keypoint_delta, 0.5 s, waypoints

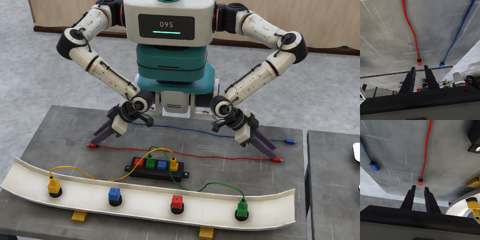R -318 1141 1215, -70 71 9, -13 0 -99, 30. L 297 1141 1137, 70 71 -9, 12 0 99, 30. Base. Camera 1192, -1 66 75, 100 2 0

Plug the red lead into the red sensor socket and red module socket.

R486532502500500499501500498 L515532499499500500499500500 B500500500
